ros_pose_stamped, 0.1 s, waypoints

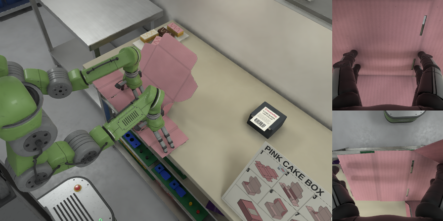R 491 -198 896, 0 0 -100, 1 100 0, 126, tips 19 -101 127, 18 103 128, -18 101 129, -18 -103 129. L 563 38 895, 1 0 -100, 2 100 0, 126, tips 19 74 146, 18 -74 147, -18 -74 146, -18 74 147. Base. Camera 64 -734 1958, 41 45 -79, 75 -66 2
right_pose: {position: {x: 0.4909, y: -0.1978, z: 0.8958}, orientation: {x: 0.007, y: 1.000, z: 0.000, w: 0.002}}
right_gripper: {position: 0.1261}
right_thumb: {thumb_x: 0.0186, thumb_y: -0.1013, thumb_z: 0.1269}
right_index: {index_x: 0.0184, index_y: 0.1029, index_z: 0.1282}
right_middle: {middle_x: -0.0184, middle_y: 0.1014, middle_z: 0.1292}
right_ring: {ring_x: -0.0184, ring_y: -0.1028, ring_z: 0.1288}
left_pose: {position: {x: 0.5628, y: 0.0381, z: 0.8945}, orientation: {x: 0.012, y: 1.000, z: 0.000, w: 0.003}}
left_gripper: {position: 0.1261}
left_thumb: {thumb_x: 0.0187, thumb_y: 0.0742, thumb_z: 0.1465}
left_index: {index_x: 0.0184, index_y: -0.0740, index_z: 0.1465}
left_middle: {middle_x: -0.0184, middle_y: -0.0737, middle_z: 0.1462}
left_ring: {ring_x: -0.0184, ring_y: 0.0741, ring_z: 0.1467}
base: {forward: 0.0000, left: 0.0000, turn_left: 0.000}

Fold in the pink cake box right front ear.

right_pose: {position: {x: 0.4758, y: -0.1860, z: 0.8882}, orientation: {x: 0.006, y: 1.000, z: 0.001, w: 0.001}}
right_thumb: {thumb_x: 0.0186, thumb_y: -0.1017, thumb_z: 0.1267}
right_index: {index_x: 0.0184, index_y: 0.1030, index_z: 0.1284}
right_middle: {middle_x: -0.0184, middle_y: 0.1036, middle_z: 0.1274}
right_ring: {ring_x: -0.0184, ring_y: -0.1025, ring_z: 0.1290}
left_pose: {position: {x: 0.5583, y: 0.0389, z: 0.8813}, orientation: {x: 0.007, y: 1.000, z: 0.002, w: 0.000}}
left_gripper: {position: 0.1170}
left_thumb: {thumb_x: 0.0201, thumb_y: 0.0685, thumb_z: 0.1480}
left_index: {index_x: 0.0184, index_y: -0.0701, index_z: 0.1491}
left_middle: {middle_x: -0.0184, middle_y: -0.0717, middle_z: 0.1469}
left_ring: {ring_x: -0.0184, ring_y: 0.0725, ring_z: 0.1475}
base: {forward: 0.0002, left: 0.0006, turn_left: 0.000}
